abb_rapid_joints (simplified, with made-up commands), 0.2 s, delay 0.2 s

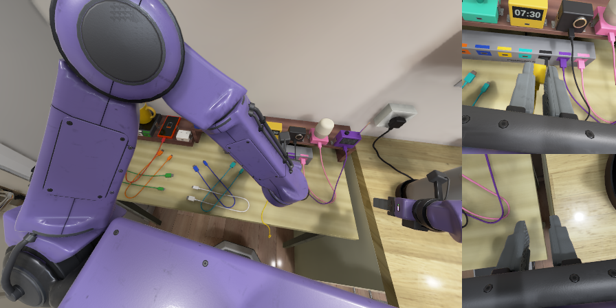R joints 55 109 109 136 59 57 14, 401 -389 148, 43 5 -90, 12 -99 0, 28. L joints 140 -12 53 119 52 69 118, 446 -47 201, 77 1 -64, 1 -100 0, 16. Torso joints 827. Base. Head 16 57. Camera 117 19 680, 52 15 -84, 28 -96 0
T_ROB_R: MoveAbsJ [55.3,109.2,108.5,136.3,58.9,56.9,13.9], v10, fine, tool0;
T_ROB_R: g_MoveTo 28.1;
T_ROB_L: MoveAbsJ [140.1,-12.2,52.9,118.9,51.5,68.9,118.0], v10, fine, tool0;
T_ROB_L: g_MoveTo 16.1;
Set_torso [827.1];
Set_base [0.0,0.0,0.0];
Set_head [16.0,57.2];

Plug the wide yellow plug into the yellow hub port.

T_ROB_R: MoveAbsJ [55.4,109.3,108.6,136.3,59.1,56.9,13.8], v10, fine, tool0;
T_ROB_R: g_MoveTo 28.6;
T_ROB_L: MoveAbsJ [123.3,-12.3,40.7,116.5,33.8,74.5,127.9], v400, fine, tool0;
T_ROB_L: g_MoveTo 0.9;
Set_torso [826.2];
